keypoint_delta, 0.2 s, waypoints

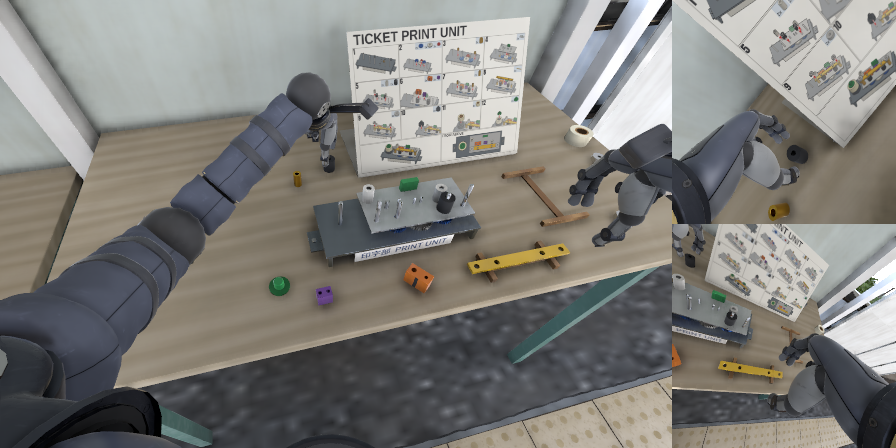R 343 325 282, 0 100 0, 14 0 99, 54, tips 15 12 124, 24 81 125, 6 81 125, -10 40 66, -21 39 59. L -15 478 605, 0 100 0, -11 0 -99, 47, tips 14 -16 125, 23 -77 125, 6 -78 125, -10 -40 66, -21 -39 59. Base. Head 18 50. Camera 1379, 1 77 63, 100 -1 0

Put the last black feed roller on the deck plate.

R500500500500500505499500496t500500500i500500500m500500500r500500499l500500500 L504517499501500515498500485t501491500i500509500m500507500r500500500l500500500 B499500500
